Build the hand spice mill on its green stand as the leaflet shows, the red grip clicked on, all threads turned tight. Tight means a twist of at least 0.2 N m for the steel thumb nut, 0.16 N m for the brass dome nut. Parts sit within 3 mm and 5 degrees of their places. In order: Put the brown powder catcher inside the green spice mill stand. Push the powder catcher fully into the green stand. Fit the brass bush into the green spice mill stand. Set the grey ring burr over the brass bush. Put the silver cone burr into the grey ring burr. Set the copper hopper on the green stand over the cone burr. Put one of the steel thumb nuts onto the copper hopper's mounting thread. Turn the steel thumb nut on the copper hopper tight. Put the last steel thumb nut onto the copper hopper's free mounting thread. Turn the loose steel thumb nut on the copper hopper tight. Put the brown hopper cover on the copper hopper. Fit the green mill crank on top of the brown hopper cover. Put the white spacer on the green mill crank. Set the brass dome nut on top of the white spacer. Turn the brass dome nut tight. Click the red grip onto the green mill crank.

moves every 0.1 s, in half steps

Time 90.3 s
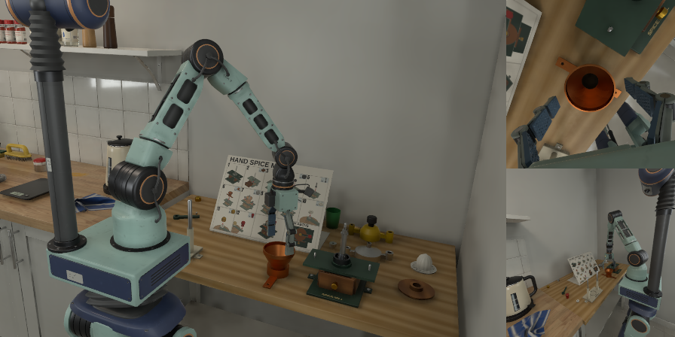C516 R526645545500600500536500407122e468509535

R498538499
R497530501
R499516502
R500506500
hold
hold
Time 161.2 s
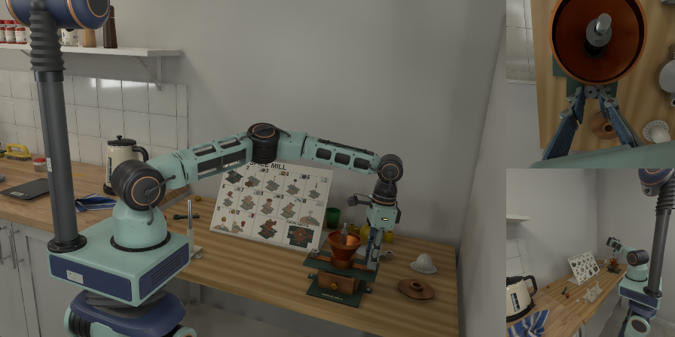C516 R590644523493600503507498600023e509565540

R502500501501500498510
hold
hold
hold
R501496498501500503500
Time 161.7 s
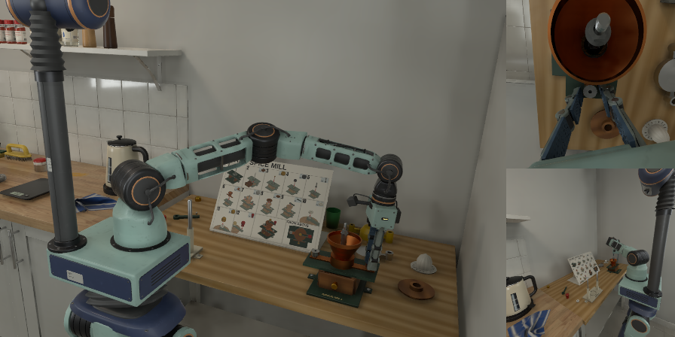C516 R590644523494600503507497600033e509565540

R501484498502500507500
R501482498503476505500
R500490500506434500500e506496489
R499498502509408497500e502496494
R500502500510400495500
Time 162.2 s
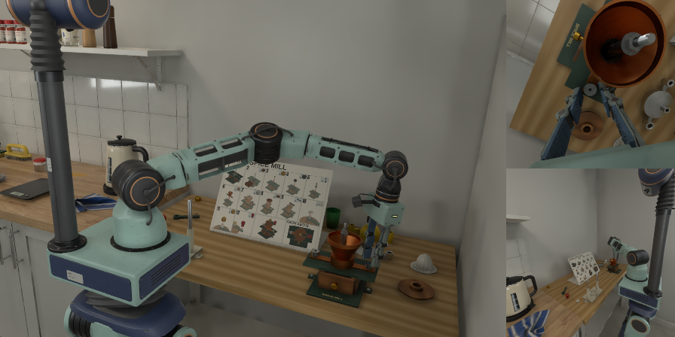C516 R591641523490599504458492590033e511564537

R500500500510396495500
R500498500510396495500e501494496
R502500501510396495500
R500502500508398494500
R497500497508398494500
